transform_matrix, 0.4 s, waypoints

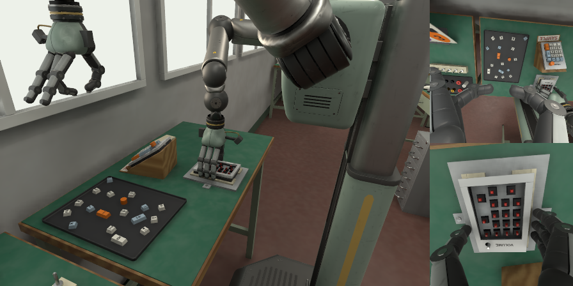R 340 23 34, 0 -1 -100, -1 100 -1, 108, tips 0 -64 145, 23 62 146, 0 62 146, -23 62 146. L 540 338 332, 0 0 -100, 0 -100 0, 25, tips 0 22 129, 23 -101 131, 0 -20 130, -23 -103 129. Base. Camera 51 759 479, 33 -85 -41, -93 -38 3
right matrix: -1.000 -0.006 0.000 0.340 -0.006 1.000 -0.005 0.023 0.000 -0.005 -1.000 0.034; gripper: 0.108; thumb: 0.000 -0.064 0.145; index: 0.023 0.062 0.146; middle: 0.000 0.062 0.146; ring: -0.023 0.062 0.146
left matrix: 1.000 0.000 -0.002 0.540 0.000 -1.000 -0.001 0.338 -0.002 0.001 -1.000 0.332; gripper: 0.025; thumb: 0.000 0.022 0.129; index: 0.023 -0.101 0.131; middle: 0.000 -0.020 0.130; ring: -0.023 -0.103 0.129
base: 0.000 0.000 0.000

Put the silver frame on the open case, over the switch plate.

right matrix: -1.000 -0.006 0.000 0.340 -0.006 1.000 -0.005 0.022 0.000 -0.005 -1.000 0.037; gripper: 0.105; thumb: 0.000 -0.062 0.145; middle: 0.000 0.061 0.146; ring: -0.023 0.061 0.146
left matrix: 1.000 0.000 -0.002 0.540 0.000 -1.000 0.000 0.338 -0.002 0.000 -1.000 0.332; gripper: 0.024; index: 0.023 -0.103 0.129; middle: 0.000 -0.020 0.131
